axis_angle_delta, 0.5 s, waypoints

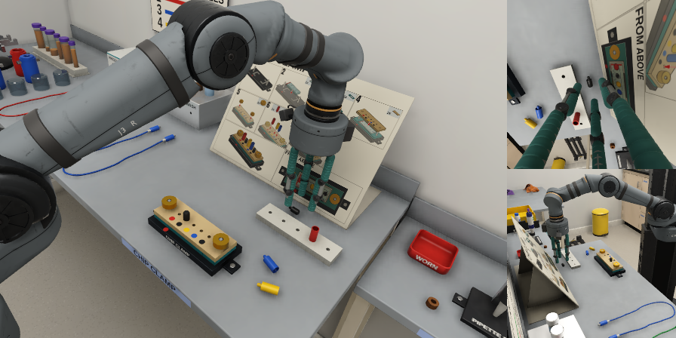R 256 -597 45, 0 0 -100, 82 -58 0, 42. Base. Camera -195 -233 502, 72 -39 -57, -40 -91 10

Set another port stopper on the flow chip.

position: -0.1 -0.2 -2.6; gripper: 2.6
